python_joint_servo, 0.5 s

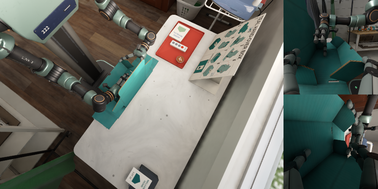R joints 3 -6 93 49 -93 -85, 434 -7 67, 2 82 -57, 0 57 82, 105, tips 0 -62 145, 12 61 147, -12 61 147. L joints 0 12 78 97 -92 -19, 398 91 85, -1 -100 -9, -99 2 -11, 126, tips 0 88 137, 12 -83 140, -12 -84 140. Torso joints 702. Base. Camera 710 -184 853, -19 21 -96, 83 56 -4
right.servo_j([0.049, -0.113, 1.627, 0.854, -1.619, -1.483])
right.gripper.move(0.105)
right.move_thumb(0.000, -0.062, 0.145)
right.move_index(0.012, 0.061, 0.147)
right.move_middle(-0.012, 0.061, 0.147)
left.servo_j([0.001, 0.208, 1.356, 1.687, -1.604, -0.324])
left.gripper.move(0.126)
left.move_thumb(0.000, 0.088, 0.137)
left.move_index(0.012, -0.083, 0.140)
left.move_middle(-0.012, -0.084, 0.140)
torso.move(0.702)
base.move(0.000, 0.000, 0.000)

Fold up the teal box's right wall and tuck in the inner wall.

right.servo_j([0.052, -0.104, 1.604, 0.856, -1.609, -1.497])
right.gripper.move(0.126)
right.move_thumb(0.000, -0.085, 0.138)
left.servo_j([0.041, 0.208, 1.304, 1.679, -1.618, -0.278])
left.move_thumb(0.000, 0.074, 0.144)
left.move_index(0.012, -0.075, 0.145)
left.move_middle(-0.012, -0.076, 0.144)
torso.move(0.701)
